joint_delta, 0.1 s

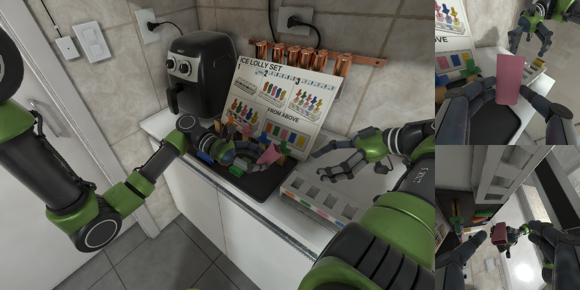R joints -6 46 51 -122 93 -7, 615 13 1074, -68 51 -52, -68 -70 20, 69, tips 0 -43 146, 12 42 147, -12 42 146. L joints 18 -8 113 82 -97 33, 522 136 1047, 75 -57 -34, -56 -82 14, 35, tips 0 27 145, 12 -26 147, -12 -25 146. Torso joints 698. Base. Camera 218 -169 1489, 36 66 -66, 83 -54 -9

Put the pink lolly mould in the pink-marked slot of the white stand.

R465565319618487454501t500500500i500500500m500500500 L490498491516505472485t500493499i500508499m500504499 B500500500
